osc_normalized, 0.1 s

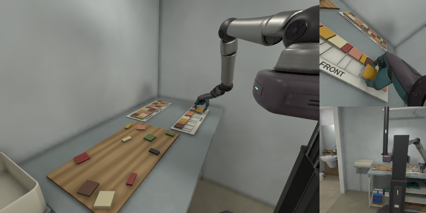R 405 -444 844, 16 0 -99, 99 -1 16, 27, tips 15 17 124, 15 73 125, 7 45 63, -10 42 56, -22 41 51. Base. Camera 211 548 1212, 44 -83 -35, -88 -48 2

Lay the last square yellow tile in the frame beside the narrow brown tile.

[0.002, 0.012, -0.001, 0.000, 0.000, 0.000, 0.76, 0.000, 0.000, 0.000, 0.000, 0.000, 0.000, 0.000, 0.000, 0.000, 0.000, 0.000, 0.000, 0.000, 0.000, 0.000, 0.000, 0.000, 0.000]
